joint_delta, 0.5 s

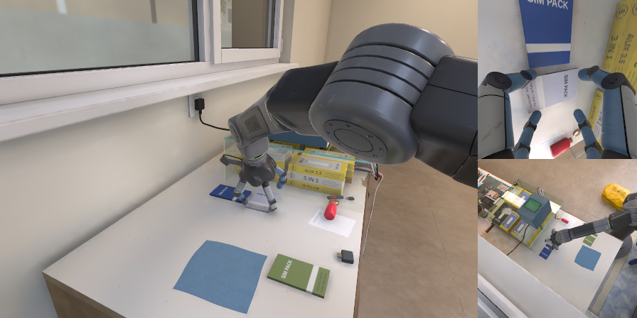R joints -38 74 -49 58 29 48 96, 716 88 32, 32 -31 -89, -4 -95 32, 93, tips 0 -54 147, 55 0 146, 0 54 146, -56 2 146. Camera 87 384 424, 87 -31 -38, -33 -94 1

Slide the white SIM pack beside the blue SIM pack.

R484471499532494502486518t500490500i510500500m500510500r493498500
